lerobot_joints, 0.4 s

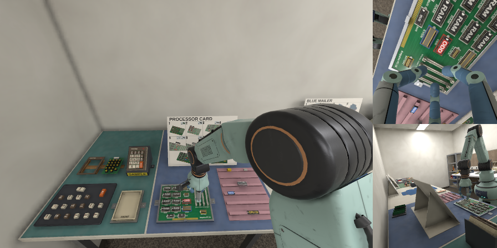R joints -19 22 111 -4 38 22, 410 146 67, -1 1 -100, 100 0 -1, 31, tips 0 -24 147, 20 11 146, -20 12 146. Torso joints 246. Base. Camera 63 207 690, 83 -3 -56, -4 -100 0
{"j1.pos": -18.6, "j2.pos": 22.3, "j3.pos": 111.2, "j4.pos": -4.0, "j5.pos": 38.2, "j6.pos": 21.5, "grip.pos": 22, "thumb_x.pos": 0.0, "thumb_y.pos": -23.8, "thumb_z.pos": 146.8, "index_x.pos": 19.8, "index_y.pos": 11.5, "index_z.pos": 146.0, "middle_x.pos": -20.2, "middle_y.pos": 11.7, "middle_z.pos": 146.4, "t1.pos": 246.0, "forward.pos": 0.0, "left.pos": 0.0, "turn_left.pos": 0.0}

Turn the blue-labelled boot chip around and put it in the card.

{"j1.pos": -5.9, "j2.pos": 21.3, "j3.pos": 112.4, "j4.pos": -1.2, "j5.pos": 37.6, "j6.pos": 6.9, "grip.pos": 24, "thumb_x.pos": 0.0, "thumb_y.pos": -23.9, "thumb_z.pos": 146.7, "index_x.pos": 20.7, "index_y.pos": 12.1, "index_z.pos": 146.1, "middle_x.pos": -21.7, "middle_y.pos": 12.4, "middle_z.pos": 146.5, "t1.pos": 246.0, "forward.pos": -0.1, "left.pos": 0.0, "turn_left.pos": 0.0}
